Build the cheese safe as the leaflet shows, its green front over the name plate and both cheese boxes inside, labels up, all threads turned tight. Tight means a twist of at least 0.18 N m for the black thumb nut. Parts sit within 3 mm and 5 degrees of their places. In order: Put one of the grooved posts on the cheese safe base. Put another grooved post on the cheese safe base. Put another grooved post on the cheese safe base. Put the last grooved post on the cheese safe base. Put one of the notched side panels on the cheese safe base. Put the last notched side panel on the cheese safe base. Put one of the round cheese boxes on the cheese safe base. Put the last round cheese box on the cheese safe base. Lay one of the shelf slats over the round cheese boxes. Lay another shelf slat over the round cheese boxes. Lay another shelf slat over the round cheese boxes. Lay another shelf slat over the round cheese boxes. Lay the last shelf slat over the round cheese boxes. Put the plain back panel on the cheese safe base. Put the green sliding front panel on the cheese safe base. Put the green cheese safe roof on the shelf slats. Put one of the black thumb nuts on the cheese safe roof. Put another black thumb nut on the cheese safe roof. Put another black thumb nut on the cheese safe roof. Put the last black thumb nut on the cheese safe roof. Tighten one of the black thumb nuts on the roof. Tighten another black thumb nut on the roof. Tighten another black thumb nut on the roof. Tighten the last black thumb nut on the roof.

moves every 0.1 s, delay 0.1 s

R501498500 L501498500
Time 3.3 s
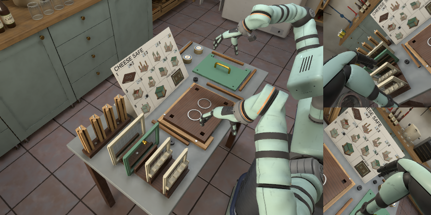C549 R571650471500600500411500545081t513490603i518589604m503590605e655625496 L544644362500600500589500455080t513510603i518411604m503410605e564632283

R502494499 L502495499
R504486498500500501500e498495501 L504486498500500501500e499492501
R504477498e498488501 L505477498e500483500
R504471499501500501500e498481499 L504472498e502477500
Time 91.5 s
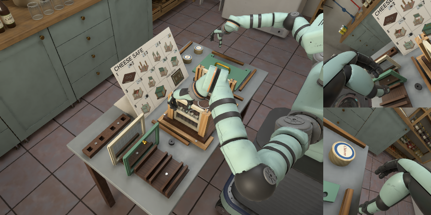C549 R581706570500600500453500588069t513499604i520580605m505580605e667647528 L513653389500600500593500464026t512480605i520441606m506442605e555626310

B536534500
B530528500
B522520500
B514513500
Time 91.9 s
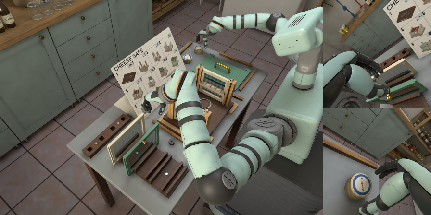C549 R560706568500600500453500588069t513499604i520580605m505580605e645647526 L492653387500600500593500464026t512480605i520441606m506442605e533626307

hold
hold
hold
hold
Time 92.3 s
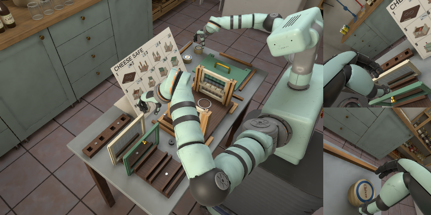C549 R558705568500600500453500588069t513499604i520580605m505580605e641647526 L490653387500600500593500464026t512480605i520441606m506442605e528626307

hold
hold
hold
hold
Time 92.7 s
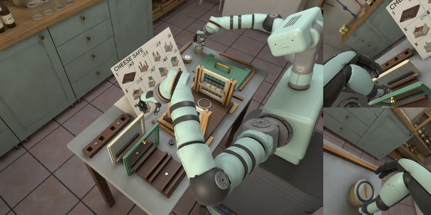C549 R558706568500600500453500588069t513499604i520580605m505580605e640647526 L489653387500600500593500464026t512480605i520441606m506442605e528626307

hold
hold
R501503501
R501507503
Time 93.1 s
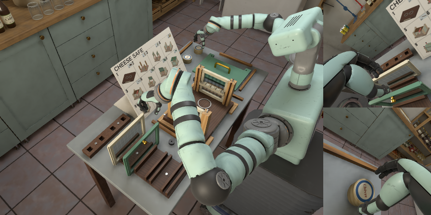C549 R558706568500600500453500588069t513499604i520580605m505580605e640647526 L490653387500600500593500464026t512480605i520441606m506442605e528626307

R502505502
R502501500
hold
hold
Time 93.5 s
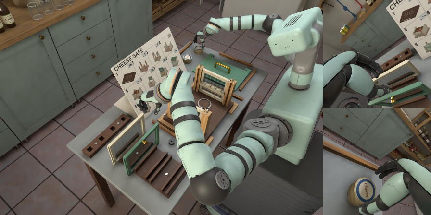C549 R558708569500600500453500588069t513499604i520580605m505580605e640649526 L490653387500600500593500464026t512480605i520441606m506442605e528626307

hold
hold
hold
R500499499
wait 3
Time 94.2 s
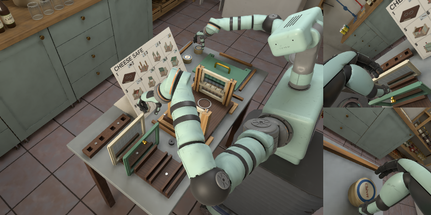C549 R558708569500600500453500588069t513499604i520580605m505580605e640649526 L490653387500600500593500464026t512480605i520441606m506442605e528626307

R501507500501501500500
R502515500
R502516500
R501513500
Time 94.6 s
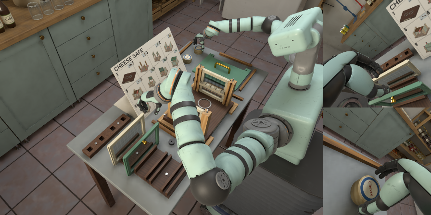C549 R558712569500600500454500589069t513499604i520580605m505580605e639651526 L490653387500600500593500464026t512480605i520441606m506442605e528626307

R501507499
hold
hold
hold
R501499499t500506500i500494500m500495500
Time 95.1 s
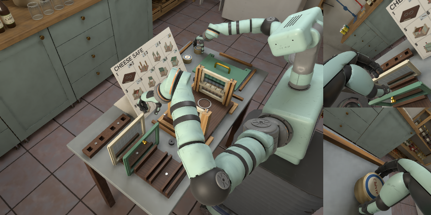C549 R558716569500600501454499589069t513499604i520580605m505580605e639653526 L490653387500600500593500464026t512480605i520441606m506442605e528626307

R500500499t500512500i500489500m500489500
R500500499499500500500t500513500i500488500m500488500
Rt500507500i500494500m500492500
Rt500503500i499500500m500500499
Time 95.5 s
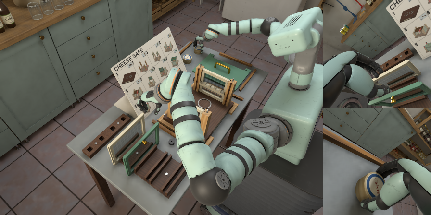C549 R558716569500600500454500589051t513507604i520571605m505571606e639653526 L490653387500600500593500464026t512480605i520441606m506442605e528626307

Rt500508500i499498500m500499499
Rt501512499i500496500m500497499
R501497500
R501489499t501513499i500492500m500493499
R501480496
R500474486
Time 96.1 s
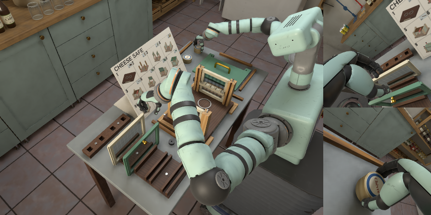C549 R558714568500600500454500589050t513509604i520571606m505571605e639652526 L490653387500600500593500464026t512480605i520441606m506442605e528626307

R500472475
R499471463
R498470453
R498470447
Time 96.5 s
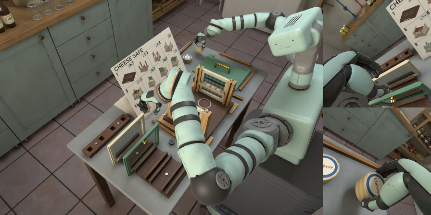C549 R558702556499600500454500589050t513509604i520571606m505571605e642645526 L490653387500600500593500464026t512480605i520441606m506442605e528626307

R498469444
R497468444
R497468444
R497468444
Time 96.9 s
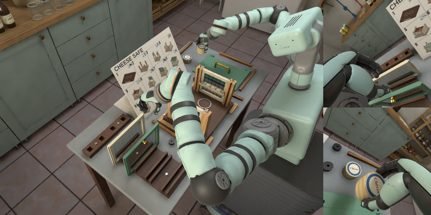C549 R557689532499600500454499589050t513509605i520571606m505571605e642636525 L490653387500600500593500464026t512480605i520441606m506442605e528626307

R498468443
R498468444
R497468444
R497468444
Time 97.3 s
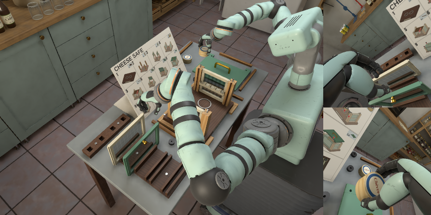C549 R555676508499600500454499589050t513509605i520571606m505571605e635627521 L490653387500600500593500464026t512480605i520441606m506442605e528626307

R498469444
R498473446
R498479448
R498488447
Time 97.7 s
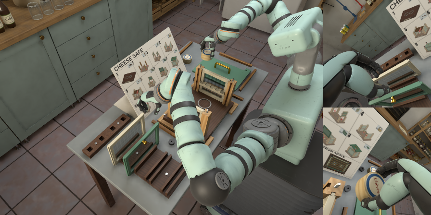C549 R555665487500600500454500589050t513509605i520571606m505571605e623617514 L490653387500600500593500464026t512480605i520441606m506442605e528626307

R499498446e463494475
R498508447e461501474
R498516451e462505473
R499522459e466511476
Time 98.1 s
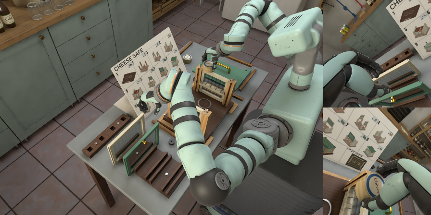C549 R553665460500600500454500589050t513509605i520571606m505571605e608613502 L489653387500600500593500464026t512480605i520441606m506442605e528626307

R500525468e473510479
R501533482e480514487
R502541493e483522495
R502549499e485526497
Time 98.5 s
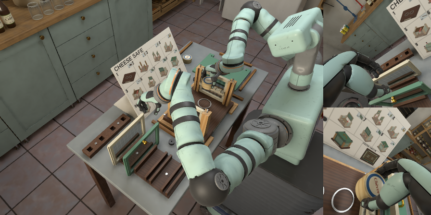C549 R553679449500600500454500589050t513509605i520571606m505571605e596617493 L489653387500600500593500464026t512480605i520441606m506442605e528626307

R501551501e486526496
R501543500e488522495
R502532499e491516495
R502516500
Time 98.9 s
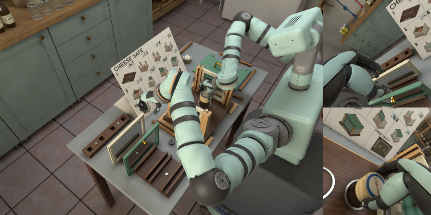C549 R552700449500600500454500589050t513509605i520571606m505571605e590627491 L489653387500600500593500464026t512480605i520441606m506442605e528626307

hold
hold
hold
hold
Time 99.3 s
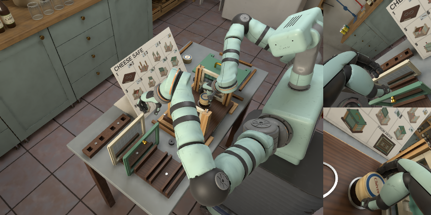C549 R553703449500600500454500589050t513509605i520571606m505571605e589629491 L490653387500600500593500464026t512480605i520441606m506442605e528626307

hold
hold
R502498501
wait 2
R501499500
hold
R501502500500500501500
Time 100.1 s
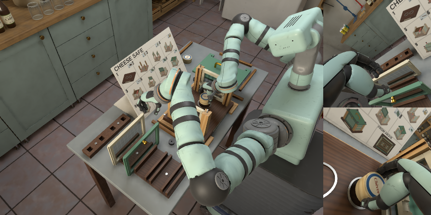C549 R553703449500600500454500589050t513509605i520571606m505571605e589629491 L490653387500600500593500464026t512480605i520441606m506442605e528626307

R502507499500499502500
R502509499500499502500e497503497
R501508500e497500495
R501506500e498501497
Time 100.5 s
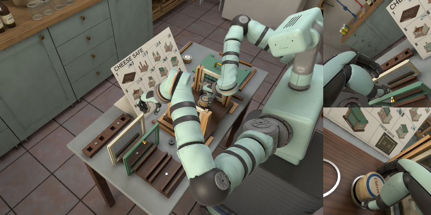C549 R553707449498600500453499588050t513509605i520571606m505571605e588630490 L490653387500600500593500464026t512480605i520441606m506442605e528626307

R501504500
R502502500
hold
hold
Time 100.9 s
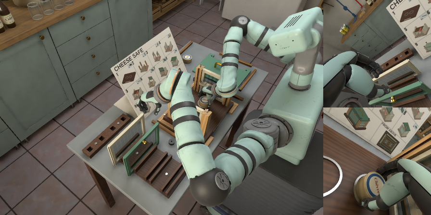C549 R553709449498600500453499588050t513509605i520571606m505571605e587631489 L490653387500600500593500464026t512480605i520441606m506442605e528626307

R501499500
hold
Rt501506500i499496500m500497500
Rt501500500i500500501m500499500
Rt500499500i500501500m500501500
Rt500499500i500502500m500502500
Rt500498500i500502500m500502500
Rt500497500i500503500m500503500
Rt500491500i500507500m500508500
Rt500493500m500506500
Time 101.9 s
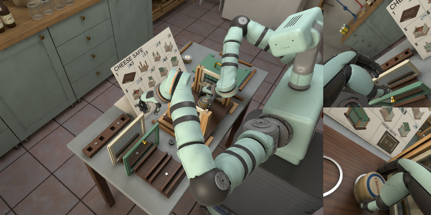C549 R553709448498600500453499588057t513505605i520575606m505575605e587631489 L489653387500600500593500464026t512480605i520441606m506442605e528626307

Ri500504499m500504500
hold
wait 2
R501498501
hold
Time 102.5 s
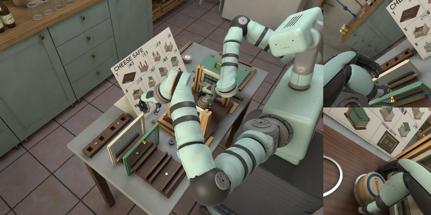C549 R553709448498600500453499588069t513499605i521580605m505580605e587631489 L489653387500600500593500464026t512480605i520441606m506442605e528626307

R502492500
R502483500
R501472500
R501461500
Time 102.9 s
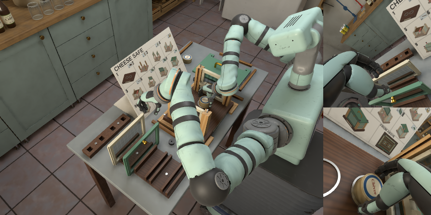C549 R553705449498600499453499588069t513499605i521580605m505580605e588628490 L489653387500600500593500464026t512480605i520441606m506442605e528626307

R501451500
R502446500
R503449504e520473505
R504457510
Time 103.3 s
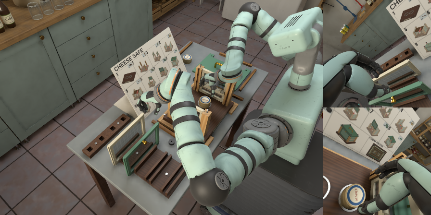C549 R553685449498600499453499588069t513499605i521580605m505580605e595615490 L490653387500600500593500464026t512480605i520441606m506442605e528626307

R506466521
R509473534
R511480542
R510490543
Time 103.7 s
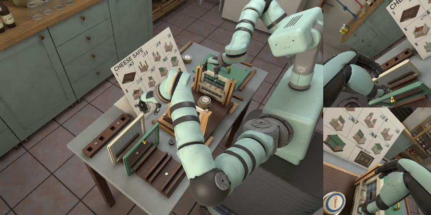C549 R555670458498600499453500588069t513499605i521580605m505580605e607607497 L489653387500600500593500464026t512480605i520441606m506442605e528626307

R507502544
R505515548
R503524552501500499500
R501527553
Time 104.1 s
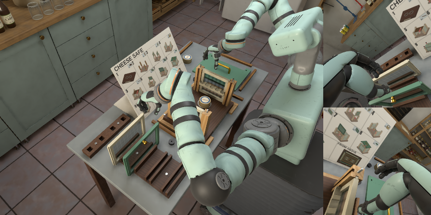C549 R557671478498600499453500588069t513499605i521580605m505580605e621610509 L490653387500600500593500464026t512480605i520441606m506442605e528626307

R498528554
R495528554
R492528553
R489528552501501500500
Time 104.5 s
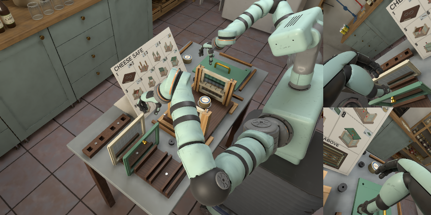C549 R556683502499600499453500588069t513499605i521580605m505580605e630619517 L490653387500600500593500464026t512480605i520441606m506442605e528626307

R485528552
R482529552
R480528550
R478527548
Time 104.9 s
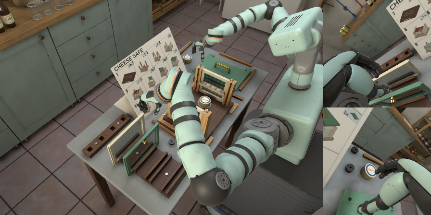C549 R549696525500600500454501589069t513499605i521580605m505580605e630629521 L490653387500600500593500464026t512480605i520441606m506442605e528626307

R478523541
R481518532
R488510519501500501500
R495503507
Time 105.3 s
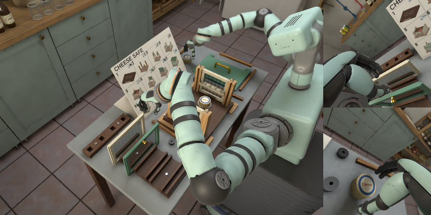C549 R540707543501600499454501589069t513499605i521580605m505580605e623639521 L490653387500600500593500464026t512480605i520441606m506442605e528626307

hold
hold
hold
hold
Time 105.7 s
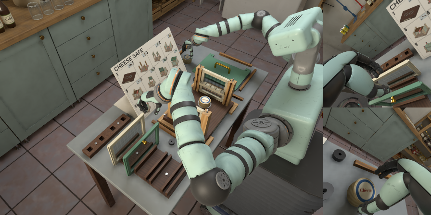C549 R539708545500600500454500589069t513499605i521580605m505580605e622641520 L490653387500600500593500464026t512480605i520441606m506442605e528626307

R500499499
R500499499
R500499499
R501499499
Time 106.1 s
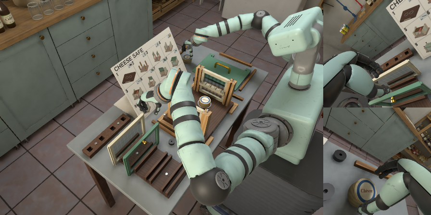C549 R538708545500600500454500589069t513499605i521580605m505580605e621641520 L490653387500600500593500464026t512480605i520441606m506442605e528626307

hold
hold
R502507500
R503516500499499500500
R502516500
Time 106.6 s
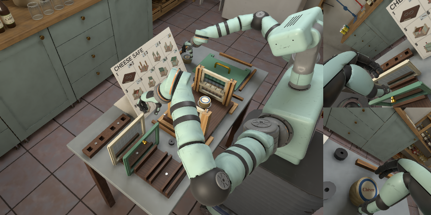C549 R538711545500600500454500589069t513499605i521580605m505580605e621642520 L490653387500600500593500464026t512480605i520441606m506442605e528626307

R502512500500500500500
R502506499
R501501499
hold
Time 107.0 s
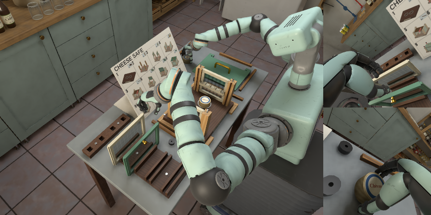C549 R539716545500600500453500588069t513499605i521580605m505580605e620645520 L490653387500600500593500464026t512480605i520441606m506442605e528626307

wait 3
R502498500
hold
hold
R501499500t500503500i499496500m500497500
R501500500501501500500t500508500i499491500m500492500
Rt500512500i500487500m500488500
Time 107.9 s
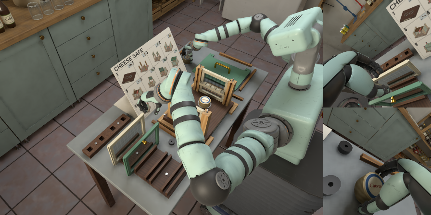C549 R539716545500600500453500588068t513499605i520579605m505579605e620645520 L490653387500600500593500464026t512480605i520441606m506442605e528626307

R501499500t500511500i500489500m500488500
Rt500505500i500495500m500495500
Rt500502500i500499500m500500499
Rt500508500i499497500m500498499
R501497499t500513499i499495500m500496499
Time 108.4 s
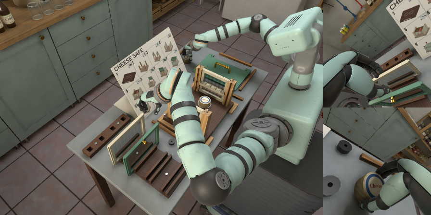C549 R539716545500600500454500589052t513505605i520570605m505570605e620645520 L490653387500600500593500464026t512480605i520441606m506442605e528626307

R501489498t500514499i499494499m500495499
R501479497500499501500i500492499m500494499
R501468490500498501500
R502459481499496500500
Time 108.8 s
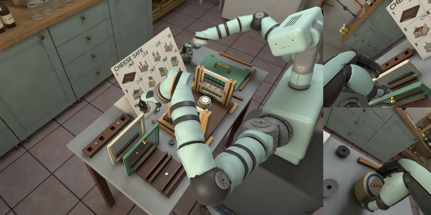C549 R539711544500600501453499588050t512507605i520570605m505570605e621643520 L489653387500600500593500464026t512480605i520441606m506442605e528626307

R501450474499494500500t501513499
R501446470500494500500
R501448471500494499500
R501453472500494499500
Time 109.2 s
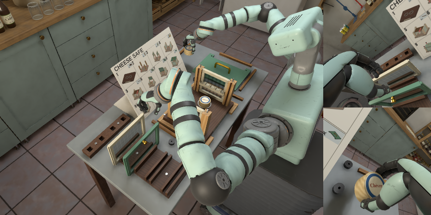C549 R539690533499600501446499584050t512507605i521570605m505570605e625631520 L490653387500600500593500464026t512480605i520441606m506442605e528626307

R500464467500493499500
R501474460499491499500
R501477451499489500500
R500476445500488500500
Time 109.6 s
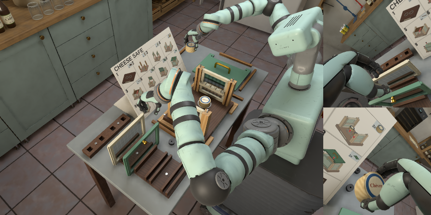C549 R539676517500600500436500577050t512507605i521570605m505570605e627622517 L490653387500600500593500464026t512480605i520441606m506442605e528626307

R501476441500487500500
R501476440499487500500t502513499i498493500
R501478443499488499500
R500481445499488499500
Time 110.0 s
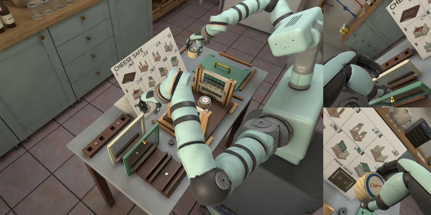C549 R539666492499600501423499563050t513507605i520570605m505570605e624615513 L490653387500600500593500464026t512480605i520441606m506442605e528626307

R500489445499487500500
R501499445499488500500
R501508451500489500500e477503489
R501516459500491500500e477508491
